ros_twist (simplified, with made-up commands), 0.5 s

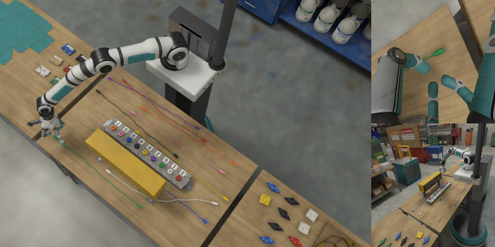R 689 -354 101, 16 3 -99, -98 -9 -16, 28, tips 0 -22 132, 113 -37 129, 13 18 133, -13 18 133, -111 -36 131. Base. Camera 937 642 1965, -37 -22 -90, -61 79 6

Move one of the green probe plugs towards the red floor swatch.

twist: {linear: {x: 0.013, y: -0.021, z: -0.084}, angular: {x: 0.00, y: -0.03, z: -0.15}}
gripper: {position: 0.027}
thumb: {thumb_x: 0.000, thumb_y: 0.000, thumb_z: 0.000}
index: {index_x: 0.000, index_y: 0.000, index_z: 0.000}
middle: {middle_x: 0.000, middle_y: 0.000, middle_z: 0.000}
ring: {ring_x: 0.000, ring_y: 0.000, ring_z: 0.000}
little: {little_x: 0.000, little_y: 0.000, little_z: 0.000}
cmd_vel: {linear: {x: 0.000, y: 0.000}, angular: {z: 0.000}}
